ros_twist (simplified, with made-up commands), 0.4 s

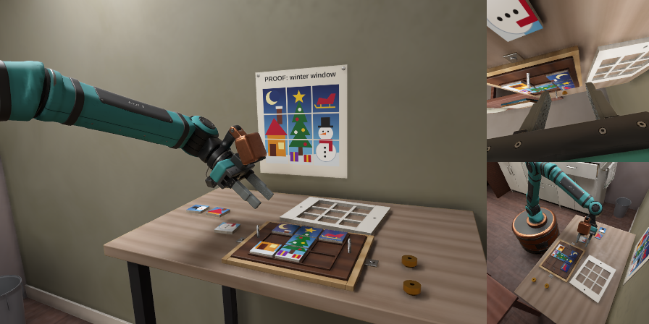R 822 -422 78, -10 -76 -64, 99 -12 0, 57. Camera 93 -699 326, 90 39 -20, 39 -92 -6

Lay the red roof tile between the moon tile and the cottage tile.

twist: {linear: {x: 0.093, y: 0.208, z: -0.001}, angular: {x: -0.01, y: 0.01, z: -0.07}}
gripper: {position: 0.057}
